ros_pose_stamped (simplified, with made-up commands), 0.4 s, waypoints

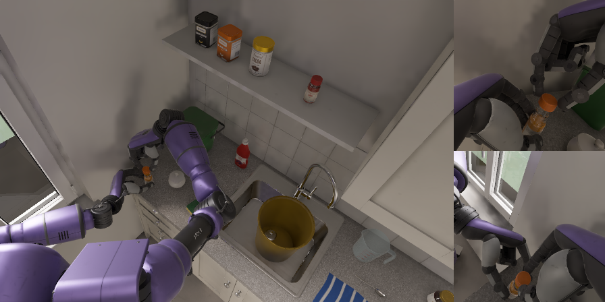R 780 -296 1062, -21 -2 -98, 36 93 -10, 15, tips 22 55 217, 27 113 219, 12 79 110, -18 75 98, -39 73 89. L 771 -287 955, 41 -73 -55, -87 -49 0, 34, tips 26 -51 217, 41 -112 219, 11 -112 218, -18 -75 98, -39 -73 89. Camera -101 -496 2292, 61 -14 -78, -11 -99 8
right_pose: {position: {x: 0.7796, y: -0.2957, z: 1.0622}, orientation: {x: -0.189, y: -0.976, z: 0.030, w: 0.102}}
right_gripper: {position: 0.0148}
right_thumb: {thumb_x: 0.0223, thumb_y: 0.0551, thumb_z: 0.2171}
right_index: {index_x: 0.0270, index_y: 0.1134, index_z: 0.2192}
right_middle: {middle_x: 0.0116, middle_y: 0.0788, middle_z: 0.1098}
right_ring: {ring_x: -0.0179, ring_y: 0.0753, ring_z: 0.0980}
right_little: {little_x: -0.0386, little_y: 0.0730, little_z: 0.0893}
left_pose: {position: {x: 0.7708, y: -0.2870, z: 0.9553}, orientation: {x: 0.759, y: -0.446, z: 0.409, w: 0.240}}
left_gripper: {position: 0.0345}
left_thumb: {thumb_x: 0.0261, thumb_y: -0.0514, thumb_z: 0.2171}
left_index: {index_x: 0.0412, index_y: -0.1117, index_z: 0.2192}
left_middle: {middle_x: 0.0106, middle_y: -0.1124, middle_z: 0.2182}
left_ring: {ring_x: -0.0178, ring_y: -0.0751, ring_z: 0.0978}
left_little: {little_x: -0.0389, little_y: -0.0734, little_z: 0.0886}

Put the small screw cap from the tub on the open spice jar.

right_pose: {position: {x: 0.7802, y: -0.2963, z: 1.0608}, orientation: {x: -0.190, y: -0.976, z: 0.029, w: 0.102}}
right_gripper: {position: 0.0000}
right_thumb: {thumb_x: 0.0242, thumb_y: 0.0587, thumb_z: 0.2162}
right_index: {index_x: 0.0270, index_y: 0.1104, index_z: 0.2182}
right_middle: {middle_x: 0.0116, middle_y: 0.0778, middle_z: 0.1124}
right_ring: {ring_x: -0.0178, ring_y: 0.0741, ring_z: 0.1005}
right_little: {little_x: -0.0376, little_y: 0.0720, little_z: 0.0913}
left_pose: {position: {x: 0.7710, y: -0.2868, z: 0.9553}, orientation: {x: 0.759, y: -0.447, z: 0.409, w: 0.239}}
left_gripper: {position: 0.0193}
left_thumb: {thumb_x: 0.0300, thumb_y: -0.0846, thumb_z: 0.2066}
left_index: {index_x: 0.0383, index_y: -0.0917, index_z: 0.2132}
left_middle: {middle_x: 0.0097, middle_y: -0.0985, middle_z: 0.2125}
left_ring: {ring_x: -0.0174, ring_y: -0.0750, ring_z: 0.0980}
left_little: {little_x: -0.0380, little_y: -0.0730, little_z: 0.0887}
